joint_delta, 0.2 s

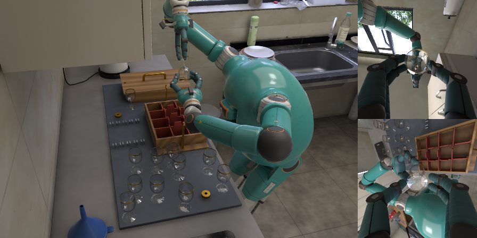R joints 139 64 -52 101 -49 90 1, 360 -23 339, 4 52 -86, -7 -85 -52, 45, tips 0 -32 146, 12 31 147, -12 30 147. L joints 124 90 -99 133 55 42 -46, 364 26 271, -8 -96 25, 100 -8 0, 39, tips 0 28 145, 12 -28 147, -12 -28 147. Torso joints 400. Base. Camera 658 1084 828, -21 -80 -57, -97 24 2

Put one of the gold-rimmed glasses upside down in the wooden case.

R500500500500500500500499t500502500i500498500m500498500 L500500500500500500500485t500490497i500509498m500509498 B500500500
